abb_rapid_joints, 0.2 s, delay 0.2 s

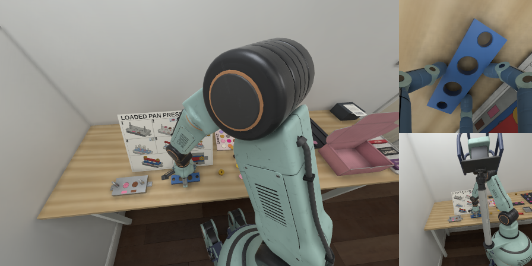R joints -25 20 126 -11 24 47, 321 165 15, 0 0 -100, 98 -22 0, 53, tips 0 -36 146, 29 18 146, -29 18 146. Torso joints 194. Base. Camera 50 185 659, 61 -21 -77, -33 -95 0
MoveAbsJ [-25.1,20.0,126.3,-10.8,24.2,47.2], vmax, fine, tool0;
g_MoveTo 53.4;
Set_thumb [0.0,-36.1,146.3];
Set_index [28.7,18.1,146.0];
Set_middle [-28.7,18.4,145.6];
Set_torso [194.3];
Set_base [0.0,0.0,0.0];

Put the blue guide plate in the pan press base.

MoveAbsJ [-28.5,15.1,122.8,-9.2,32.8,48.5], vmax, fine, tool0;
g_MoveTo 38.4;
Set_thumb [0.0,-29.7,144.8];
Set_index [24.3,13.9,144.7];
Set_middle [-25.2,15.0,144.6];
Set_base [-0.1,0.1,0.0];
